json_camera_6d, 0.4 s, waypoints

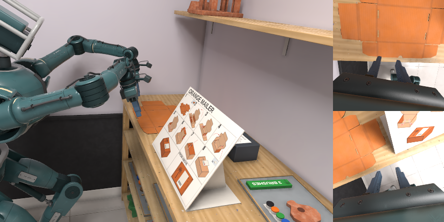R -121 3 1181, 26 88 39, 10 37 -92, 40. L -152 -97 1461, 13 91 39, 11 38 -92, 40. Base. Camera 1408, 8 -93 -37
{"right": {"position": [-0.121, 0.003, 1.181], "rotation": [0.959, -0.284, -0.006, 0.105, 0.372, -0.922], "gripper": 0.040}, "left": {"position": [-0.152, -0.097, 1.461], "rotation": [0.986, -0.160, 0.050, 0.108, 0.380, -0.919], "gripper": 0.040}, "base": [0.000, 0.000, 0.000]}

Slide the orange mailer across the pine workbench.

{"right": {"position": [-0.120, 0.004, 1.182], "rotation": [0.959, -0.283, -0.005, 0.105, 0.372, -0.922], "gripper": 0.040}, "left": {"position": [-0.151, -0.096, 1.462], "rotation": [0.986, -0.157, 0.051, 0.108, 0.379, -0.919], "gripper": 0.040}, "base": [0.099, -0.014, 0.110]}
